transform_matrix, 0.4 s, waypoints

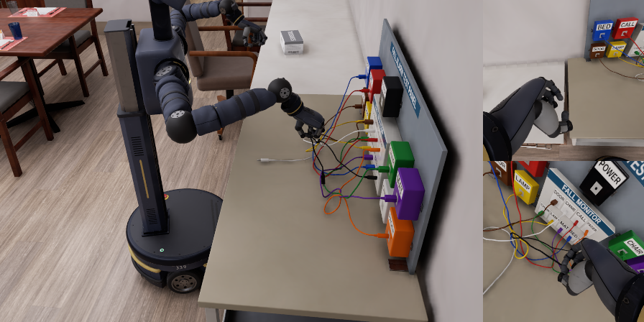R 512 -466 167, 0 5 -100, 100 -7 0, 0, tips 18 42 106, 19 54 108, 7 45 62, -10 43 56, -22 42 51. L 437 251 224, 4 -50 -87, -100 -7 0, 13, tips 17 -27 107, 17 -67 107, 6 -43 74, -10 -40 66, -21 -39 59. Base. Camera 173 -1664 941, 7 82 -57, 99 -12 -4
right matrix: 0.072 0.997 0.005 0.512 0.996 -0.072 0.054 -0.466 0.054 0.001 -0.999 0.167; gripper: 0.000; thumb: 0.018 0.042 0.106; index: 0.019 0.054 0.108; middle: 0.007 0.045 0.062; ring: -0.010 0.043 0.056; little: -0.022 0.042 0.051
left matrix: 0.065 -0.997 0.037 0.437 -0.864 -0.075 -0.498 0.251 0.500 0.000 -0.866 0.224; gripper: 0.013; thumb: 0.017 -0.027 0.107; index: 0.017 -0.067 0.107; middle: 0.006 -0.043 0.074; ring: -0.010 -0.040 0.066; little: -0.021 -0.039 0.059
base: 0.000 0.000 0.000

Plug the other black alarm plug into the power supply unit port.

right matrix: 0.073 0.997 0.008 0.514 0.996 -0.073 0.052 -0.470 0.052 0.004 -0.999 0.197; thumb: 0.024 0.071 0.076; index: 0.028 0.023 0.077; middle: 0.007 0.045 0.063; little: -0.021 0.041 0.051
left matrix: 0.064 -0.997 0.038 0.437 -0.864 -0.075 -0.498 0.251 0.500 0.000 -0.866 0.224; little: -0.021 -0.038 0.059
